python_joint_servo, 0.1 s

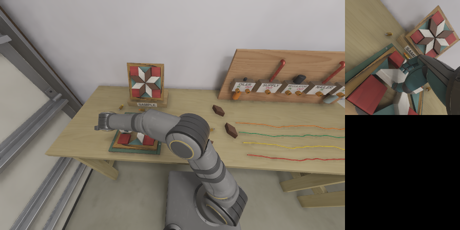R joints -49 32 20 84 -52 60 91, 365 424 932, 0 0 -100, 100 -1 0, 35, tips 13 15 104, 18 63 106, 3 63 105. Torso joints 490. Base. Camera 17 164 1459, 65 3 -76, 5 -100 0
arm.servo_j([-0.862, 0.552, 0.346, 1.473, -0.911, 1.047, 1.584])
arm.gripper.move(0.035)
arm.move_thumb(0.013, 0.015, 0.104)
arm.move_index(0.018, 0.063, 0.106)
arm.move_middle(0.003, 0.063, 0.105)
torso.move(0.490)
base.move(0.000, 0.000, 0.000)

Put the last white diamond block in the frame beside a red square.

arm.servo_j([-0.864, 0.558, 0.343, 1.479, -0.915, 1.036, 1.593])
arm.gripper.move(0.021)
arm.move_thumb(0.014, 0.028, 0.102)
arm.move_index(0.018, 0.054, 0.103)
arm.move_middle(0.003, 0.058, 0.104)
